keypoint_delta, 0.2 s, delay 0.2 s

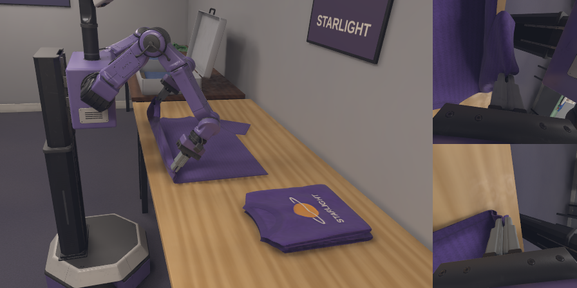R -115 630 1130, -56 81 -16, -78 -59 -22, 4. L -248 530 1611, -60 78 -19, -75 -63 -22, 3. Base. Camera 1494, 3 42 91, 100 -6 0

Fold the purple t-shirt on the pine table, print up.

R536515511480486493477476492 L583526524492493498498500500 B500500500
